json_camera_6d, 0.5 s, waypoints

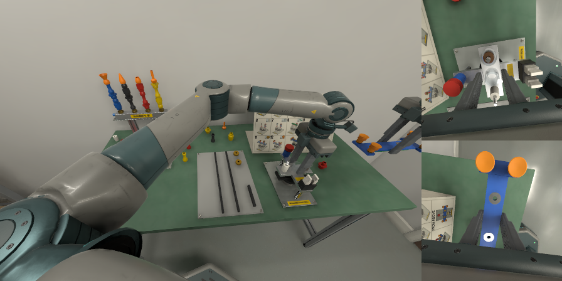R 658 21 540, 0 74 67, 7 67 -74, 37. L 341 100 578, 0 74 67, 8 67 -74, 45. Base. Head 26 42. Camera 579, 0 -74 -67
{"right": {"position": [0.658, 0.021, 0.540], "rotation": [0.997, -0.053, 0.052, 0.074, 0.672, -0.737], "gripper": 0.037}, "left": {"position": [0.341, 0.100, 0.578], "rotation": [0.997, -0.052, 0.054, 0.075, 0.667, -0.741], "gripper": 0.045}, "base": [0.000, 0.000, 0.000], "head": [0.453, 0.733]}

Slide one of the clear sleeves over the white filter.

{"right": {"position": [0.658, 0.021, 0.539], "rotation": [0.997, -0.054, 0.051, 0.074, 0.673, -0.736], "gripper": 0.026}, "left": {"position": [0.341, 0.100, 0.577], "rotation": [0.996, -0.057, 0.061, 0.084, 0.666, -0.741], "gripper": 0.027}, "base": [0.000, 0.000, 0.000], "head": [0.452, 0.733]}
